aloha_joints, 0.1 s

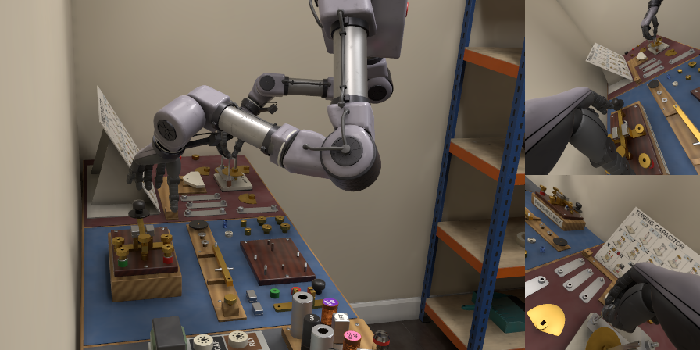R joints -22 26 115 45 -56 -29, 353 -298 117, 2 8 -100, 82 57 6, 6, tips 15 36 124, 21 56 124, 5 58 125, -12 43 56, -28 40 51. L joints -17 37 127 56 -68 -30, 369 289 210, 3 -4 -100, -64 77 -5, 96, tips 15 12 123, 26 -105 124, 5 -106 125, -16 -106 122, -40 -102 103. Torso joints 586. Base. Camera -25 1492 721, 14 -93 -34, -98 -17 5
[-0.293, 0.644, 2.212, 0.970, -1.185, -0.527, 1.00, 0.015, 0.012, 0.123, 0.026, -0.105, 0.124, 0.005, -0.106, 0.125, -0.016, -0.106, 0.122, -0.040, -0.102, 0.103, -0.379, 0.453, 2.012, 0.792, -0.974, -0.513, 0.06, 0.015, 0.036, 0.124, 0.021, 0.056, 0.124, 0.005, 0.058, 0.125, -0.012, 0.043, 0.056, -0.028, 0.040, 0.051, 0.586, 0.000, 0.000, 0.000]

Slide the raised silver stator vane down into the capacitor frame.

[-0.293, 0.644, 2.211, 0.970, -1.184, -0.527, 1.00, 0.015, 0.012, 0.123, 0.026, -0.105, 0.124, 0.005, -0.106, 0.125, -0.016, -0.106, 0.122, -0.040, -0.102, 0.103, -0.378, 0.451, 2.013, 0.789, -0.977, -0.516, 0.00, 0.016, 0.052, 0.117, 0.021, 0.051, 0.122, 0.005, 0.048, 0.120, -0.012, 0.043, 0.055, -0.028, 0.040, 0.050, 0.586, 0.000, 0.000, 0.000]
